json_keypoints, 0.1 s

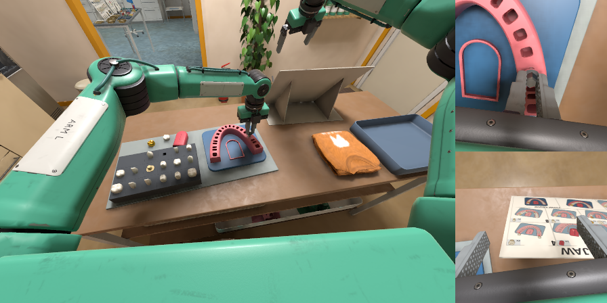R 821 -309 341, 42 -4 -91, 23 -96 15, 110. L 602 -132 91, 0 -1 -100, 18 -98 1, 13. Base. Camera 132 -7 549, 62 -4 -78, -6 -100 0
{"right": {"points": [770.0, -303.6, 449.7, 806.0, -246.0, 331.3, 835.4, -371.1, 350.7]}, "left": {"points": [602.1, -131.0, 211.5, 605.2, -147.7, 91.6, 599.3, -115.7, 91.4]}, "base": [0.0, 0.0, 0.000]}

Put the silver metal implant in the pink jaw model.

{"right": {"points": [770.1, -303.3, 449.7, 806.1, -245.9, 331.3, 835.4, -371.0, 350.9]}, "left": {"points": [601.9, -130.8, 205.6, 604.1, -141.5, 85.6, 600.5, -121.8, 85.5]}}
